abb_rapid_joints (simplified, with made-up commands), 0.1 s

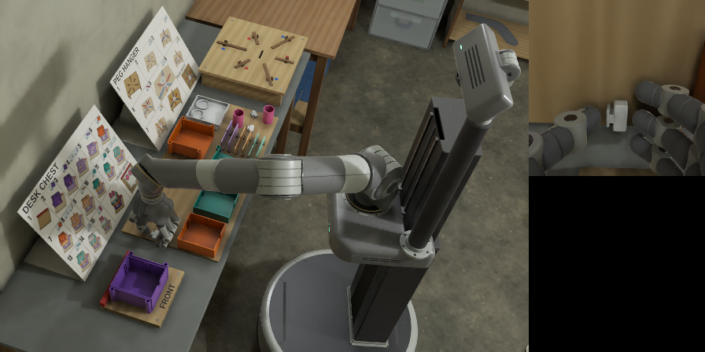R joints -39 58 -51 90 33 68 150, 666 58 32, 0 0 -100, -96 28 0, 31, tips 0 -28 175, 30 26 178, 0 26 178, -30 26 178. Torso joints 711. Base. Camera 458 1107 1608, -6 -63 -77, -100 -3 9
MoveAbsJ [-39.0,58.5,-51.0,89.8,33.2,67.5,150.0], v10, fine, tool0;
g_MoveTo 30.9;
Set_thumb [0.0,-28.4,175.5];
Set_index [30.3,26.0,177.7];
Set_middle [0.0,25.8,177.7];
Set_ring [-30.3,25.9,177.9];
Set_torso [711.2];
Set_base [0.0,0.0,0.0];

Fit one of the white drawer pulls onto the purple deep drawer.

MoveAbsJ [-38.9,58.7,-50.8,89.8,33.4,67.3,149.9], v20, fine, tool0;
g_MoveTo 16.2;
Set_thumb [0.0,-19.9,175.5];
Set_index [30.3,17.5,177.7];
Set_middle [0.0,17.3,177.7];
Set_ring [-30.3,20.9,177.9];
Set_base [0.1,0.0,0.0];
